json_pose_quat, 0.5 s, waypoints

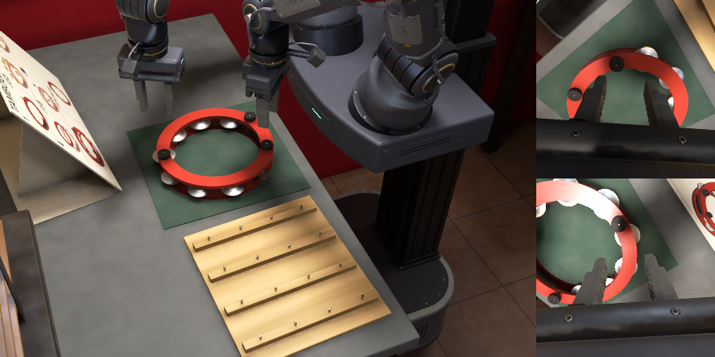R 495 17 952, 0 1 -100, 87 -49 0, 40. L 304 104 943, 1 0 -100, 67 75 0, 41. Camera 681 1041 1766, -27 -66 -70, -93 37 0
{"right": {"position": [0.495, 0.017, 0.952], "rotation": [0.002, -0.864, -0.504, -0.003], "gripper": 0.040}, "left": {"position": [0.304, 0.104, 0.943], "rotation": [0.003, 0.356, 0.934, 0.001], "gripper": 0.041}}

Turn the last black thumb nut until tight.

{"right": {"position": [0.478, -0.072, 0.966], "rotation": [0.001, -0.942, -0.335, -0.001]}, "left": {"position": [0.324, 0.170, 0.965], "rotation": [0.002, 0.177, 0.984, -0.001]}}
